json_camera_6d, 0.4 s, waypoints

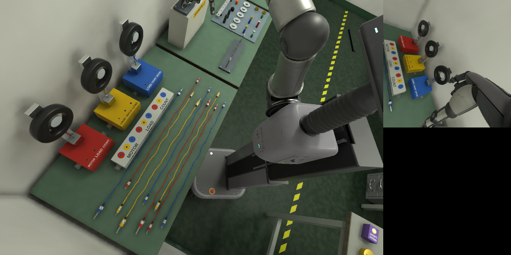R 21 -396 614, -17 36 92, -99 -8 -15, 61, tips 13 -10 103, 13 89 104, 5 37 63, -8 34 57. Base. Camera 891, 17 -35 -92
{"arm": {"position": [0.021, -0.396, 0.614], "rotation": [-0.017, 0.931, -0.364, -0.986, -0.077, -0.150], "gripper": 0.061, "thumb": [0.013, -0.010, 0.103], "index": [0.013, 0.089, 0.104], "middle": [0.005, 0.037, 0.063], "ring": [-0.008, 0.034, 0.057]}, "base": [0.000, 0.000, 0.000]}

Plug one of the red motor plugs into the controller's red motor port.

{"arm": {"position": [0.037, -0.376, 0.634], "rotation": [0.038, 0.907, -0.420, -0.991, -0.021, -0.134], "gripper": 0.039, "thumb": [0.013, 0.003, 0.098], "index": [0.013, 0.071, 0.092], "middle": [0.005, 0.037, 0.063], "ring": [-0.008, 0.034, 0.056]}, "base": [0.000, 0.000, 0.000]}
